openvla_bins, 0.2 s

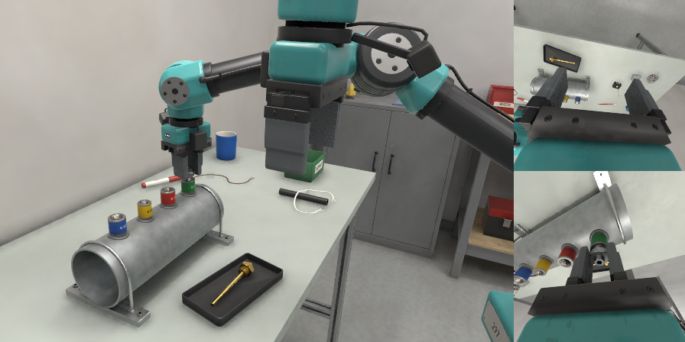R -151 -3 847, -4 93 35, 66 -24 71, 26. L 50 -27 406, -4 93 35, -44 30 -85, 94. Camera 1305, 4 -93 -35

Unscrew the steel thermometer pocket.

128 128 128 132 65 105 56 128 128 128 128 128 128 255
